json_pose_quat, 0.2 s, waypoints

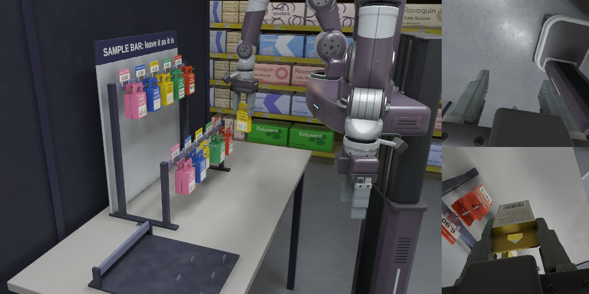R 342 -243 1098, 0 -1 -100, -79 62 0, 52. L 135 419 1070, 0 0 -100, 0 -100 0, 66. Base. Camera 416 1184 1480, 1 -94 -35, -100 -1 1
{"right": {"position": [0.342, -0.243, 1.098], "rotation": [0.005, 0.438, -0.899, 0.005], "gripper": 0.052}, "left": {"position": [0.135, 0.419, 1.070], "rotation": [0.001, 1.000, 0.000, -0.002], "gripper": 0.066}, "base": [0.000, 0.000, 0.000]}

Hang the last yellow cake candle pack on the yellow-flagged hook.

{"right": {"position": [0.367, -0.158, 1.095], "rotation": [0.003, 0.760, -0.650, 0.000], "gripper": 0.049}, "left": {"rotation": [0.000, 1.000, 0.000, -0.003]}}
